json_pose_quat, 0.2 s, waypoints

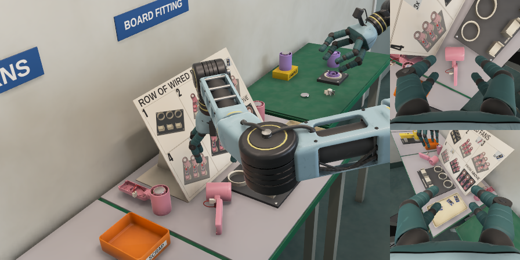R 367 -262 258, 58 63 -52, 78 -60 16, 57, tips 19 -36 131, 19 36 131, -19 36 131, -19 -36 131. L 525 164 150, 6 -13 -99, -90 -43 1, 69, tips 19 44 131, 19 -42 131, -19 -41 132, -19 42 131. Base. Camera 62 960 752, 47 -72 -50, -86 -51 -8
{"right": {"position": [0.367, -0.262, 0.258], "rotation": [0.154, -0.762, -0.421, -0.467], "gripper": 0.057, "thumb": [0.019, -0.036, 0.131], "index": [0.019, 0.036, 0.131], "middle": [-0.019, 0.036, 0.131], "ring": [-0.019, -0.036, 0.131]}, "left": {"position": [0.525, 0.164, 0.150], "rotation": [0.041, 0.844, -0.531, 0.060], "gripper": 0.069, "thumb": [0.019, 0.044, 0.131], "index": [0.019, -0.042, 0.131], "middle": [-0.019, -0.041, 0.132], "ring": [-0.019, 0.042, 0.131]}, "base": [0.000, 0.000, 0.000]}

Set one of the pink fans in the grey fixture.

{"right": {"position": [0.368, -0.263, 0.258], "thumb": [0.019, -0.037, 0.131], "index": [0.019, 0.037, 0.131], "middle": [-0.019, 0.037, 0.131], "ring": [-0.019, -0.037, 0.131]}, "left": {"position": [0.525, 0.163, 0.114], "rotation": [0.016, 0.848, -0.530, 0.022], "gripper": 0.082, "thumb": [0.019, 0.049, 0.131], "index": [0.019, -0.049, 0.131], "middle": [-0.019, -0.049, 0.131], "ring": [-0.019, 0.049, 0.131]}}
